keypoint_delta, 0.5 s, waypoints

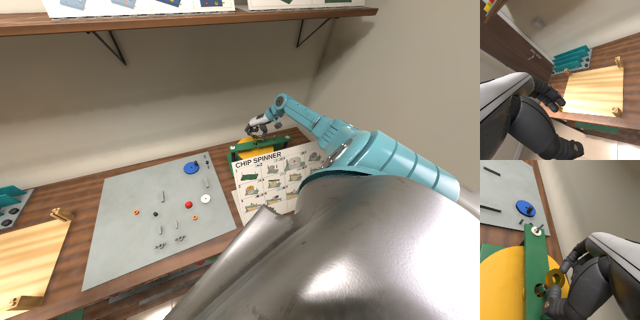R 77 518 627, -1 100 0, -93 -1 36, 13, tips 17 27 107, 18 64 108, 6 45 65. L -558 240 -122, 0 100 0, 89 0 -45, 60, tips 15 -9 125, 23 -84 126, 7 -85 126. Base. Head -49 48. Camera 704, 0 74 67, 100 0 0

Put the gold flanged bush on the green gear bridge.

R502504501490500504513500495t500501498i500496499m500500500 L500500500504500497496500502t500500500i500500500m500500500 B500500500
